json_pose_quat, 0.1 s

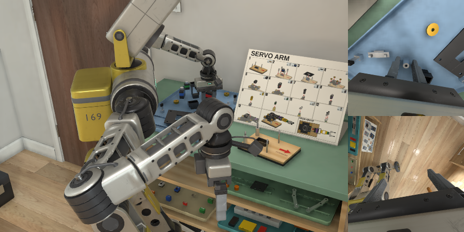R 220 -409 249, 0 0 -100, 0 -100 0, 110. L 344 498 31, -1 0 -100, -100 -10 1, 31. Base. Camera 90 -1194 876, 5 88 -46, 99 -9 -6
{"right": {"position": [0.220, -0.409, 0.249], "rotation": [0.000, 1.000, 0.000, 0.000], "gripper": 0.110}, "left": {"position": [0.344, 0.498, 0.031], "rotation": [0.002, 0.741, -0.672, -0.001], "gripper": 0.031}, "base": [0.000, 0.000, 0.000]}

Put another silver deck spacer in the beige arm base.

{"left": {"gripper": 0.000}}
